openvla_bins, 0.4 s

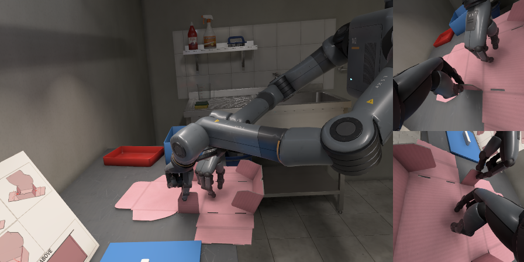R 61 191 1038, 21 90 38, -67 42 -62, 16, tips 16 23 123, 25 68 124, 6 44 75, -13 40 67. L -36 185 917, 5 96 29, 41 24 -88, 0, tips 16 -41 123, 24 -52 124, 6 -45 63, -14 -43 56. Base. Camera 469, -7 -97 -25

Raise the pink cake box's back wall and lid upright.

120 128 134 128 128 128 44 128 128 128 128 128 128 128 128 128 128 128 128 128 128 128 128 128 128 0 128 128 128 128 128 128 128 128 128 128 128 128 128 128 128
